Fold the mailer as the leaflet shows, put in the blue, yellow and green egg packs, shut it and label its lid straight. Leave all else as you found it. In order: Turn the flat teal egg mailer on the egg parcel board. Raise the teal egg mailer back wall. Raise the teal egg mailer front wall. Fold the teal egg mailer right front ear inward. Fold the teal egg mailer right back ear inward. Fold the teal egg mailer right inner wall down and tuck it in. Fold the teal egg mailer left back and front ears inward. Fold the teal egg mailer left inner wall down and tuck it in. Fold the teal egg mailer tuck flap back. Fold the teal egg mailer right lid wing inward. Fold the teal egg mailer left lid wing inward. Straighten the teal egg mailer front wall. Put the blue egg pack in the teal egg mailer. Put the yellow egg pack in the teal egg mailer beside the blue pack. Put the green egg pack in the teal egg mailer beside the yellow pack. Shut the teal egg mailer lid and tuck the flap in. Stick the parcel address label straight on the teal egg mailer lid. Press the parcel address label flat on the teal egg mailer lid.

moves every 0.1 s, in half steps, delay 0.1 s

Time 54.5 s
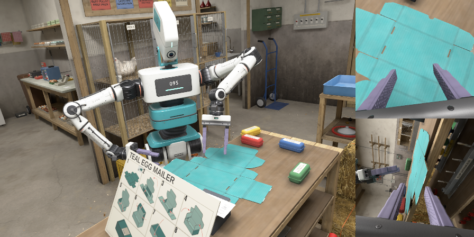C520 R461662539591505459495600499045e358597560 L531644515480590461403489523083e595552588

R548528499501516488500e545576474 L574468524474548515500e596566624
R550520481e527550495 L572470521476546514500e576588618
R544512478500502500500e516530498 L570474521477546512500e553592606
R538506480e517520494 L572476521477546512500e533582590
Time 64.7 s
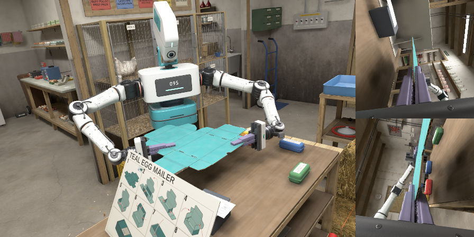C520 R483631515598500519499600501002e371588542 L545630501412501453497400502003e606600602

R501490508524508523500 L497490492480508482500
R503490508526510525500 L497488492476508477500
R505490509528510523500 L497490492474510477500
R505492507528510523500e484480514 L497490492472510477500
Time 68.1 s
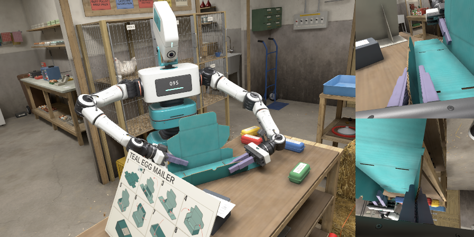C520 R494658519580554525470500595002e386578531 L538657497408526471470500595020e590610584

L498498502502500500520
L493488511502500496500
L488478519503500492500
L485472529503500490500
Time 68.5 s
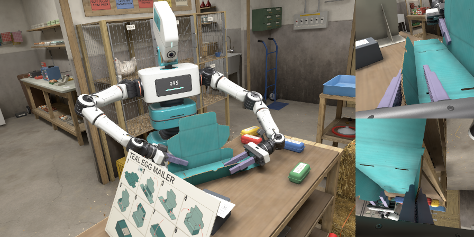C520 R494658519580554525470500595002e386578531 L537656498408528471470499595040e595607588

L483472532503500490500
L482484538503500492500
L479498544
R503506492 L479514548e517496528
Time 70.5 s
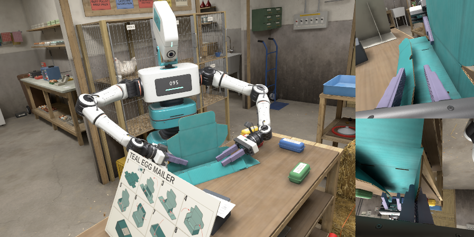C520 R494658521579554529467498594003e387578531 L532657514411533468467504594042e605605603

hold
hold
hold
hold
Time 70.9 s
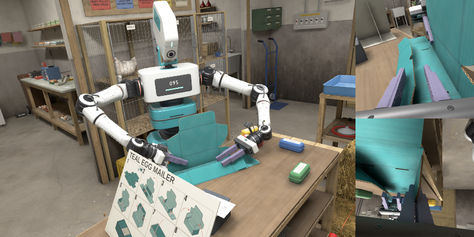C520 R494658521579554529467498594003e387578531 L532658514411533468467503594042e605605603

hold
hold
hold
hold
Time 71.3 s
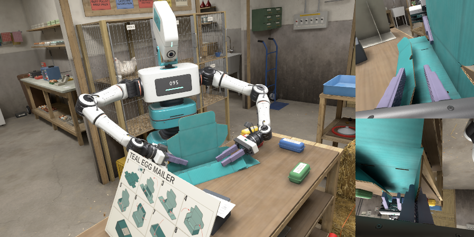C520 R494658521579554529467498594003e387578531 L532658514411533468467503594042e605605603

hold
hold
hold
hold
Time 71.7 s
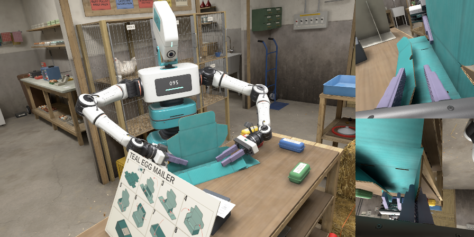C520 R494658521579554529467498594003e387578531 L532658515411533468468503595042e605605603

hold
hold
hold
L494500501
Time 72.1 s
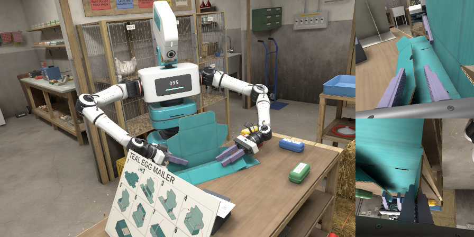C520 R494658521579554529467498594003e387578531 L532658515411533468468503595042e605605603

L502478484
L516464465
L535468453
L553480457
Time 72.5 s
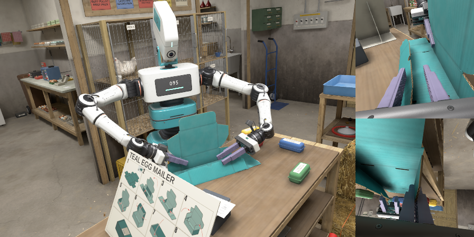C520 R494658520580554527469499595003e386578531 L534652510410534472470500595040e603602597

L564492466500500500530
L570498479
L575504492502500496500
L584508507503500492500
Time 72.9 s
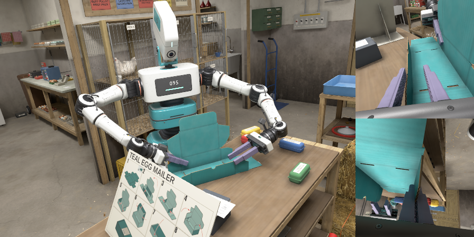C520 R494658520580554526470499595003e386578531 L548650504410535472470500595050e600602592

L588510521503498488540e513482509
L576510544505490488540e539474554
L556510564505482488537e556472598
L530508577505476490500e558468625
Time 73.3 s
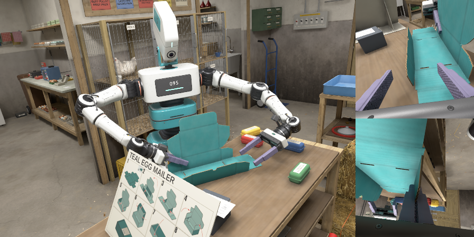C520 R494658520580554526470499595002e386578531 L564652508414542470467500594110e604599597

L512504580505472492500
L502502583505470492500
L499502584505472494500
L499504572502478496500
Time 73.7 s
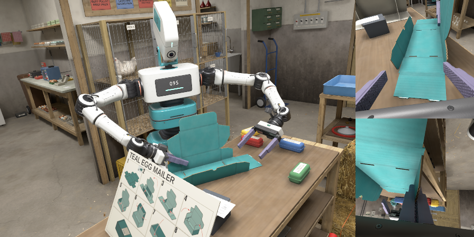C520 R494658520580554526470499595002e386578531 L569653526425549455448500585128e614591626

L499502552502484496500
L499502530502490498500
hold
hold
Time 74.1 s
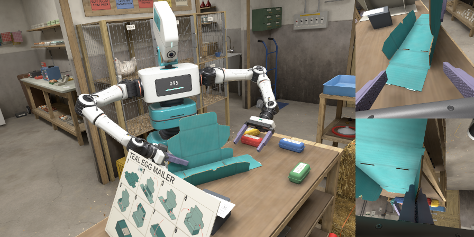C520 R494658520580554526470499595002e386578531 L569653538434552445436500577128e615586643

hold
hold
L500478496500500500460
L501454492500500500460
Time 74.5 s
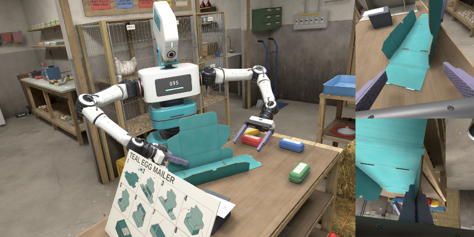C520 R494658520580554526470499595002e386578531 L569653538434552446436500577128e615585643

L500432484500502500460
L493424471500506502500
L473442449497514506460
L453470427495520510460
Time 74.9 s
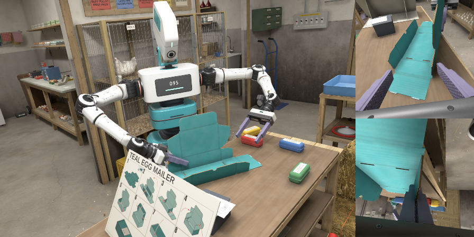C520 R494658520580554525470499595002e386578531 L567638533432551447439500579088e615585639

L444488416495524512500e497522389
L442498416495526512500
L442498416493524511500
L442500418493522511500
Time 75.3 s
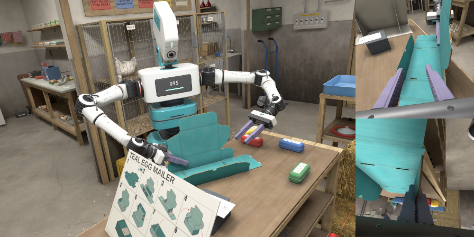C520 R494658520580554526470499595002e386578531 L557636518420544458453498588050e614589619

L445506426493520509500
L450516437495518508500
L462532456498510504500
L470546475498504502500
